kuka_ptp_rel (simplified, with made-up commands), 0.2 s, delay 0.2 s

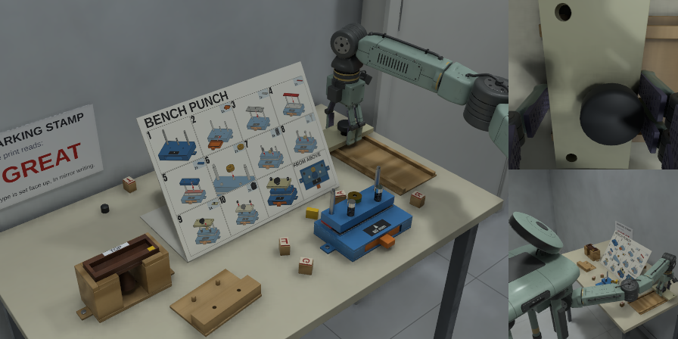R joints 48 94 -84 49 89 -97 -75, 850 -274 834, 0 0 -100, -97 25 0, 74. Torso joints 589. Base. Camera 171 993 1657, 50 -66 -55, -80 -60 -1

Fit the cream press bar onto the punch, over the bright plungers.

PTP_REL {A1 -0.16, A2 0.87, A3 0.63, A4 -0.37, A5 0.16, A6 -1.00, A7 -0.15}
GRIP(62.7)
